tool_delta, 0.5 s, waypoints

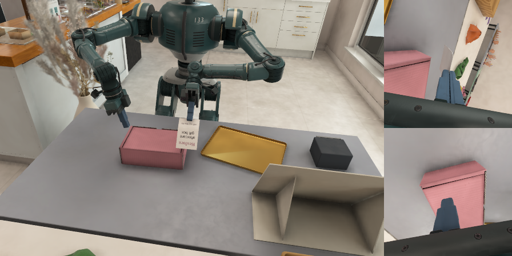R -233 570 860, 24 97 -3, 12 0 99, 0. L 9 529 850, -9 55 -83, -6 -83 -55, 0. Base. Camera 720, 2 56 83, 100 -3 0

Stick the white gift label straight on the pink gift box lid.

R500500500500500500501 L365464484493500500500 B500500500
